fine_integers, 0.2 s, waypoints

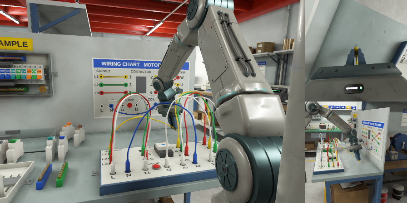R 590 -184 53, 12 -37 -92, -94 -33 1, 10. Base. Camera -118 289 292, 88 -45 -14, -45 -89 2
59017,-18400,5329,23397,-16572,4716,1039,0,0,0

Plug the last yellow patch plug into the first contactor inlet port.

58447,-17146,6011,25200,-17828,974,0,0,0,5
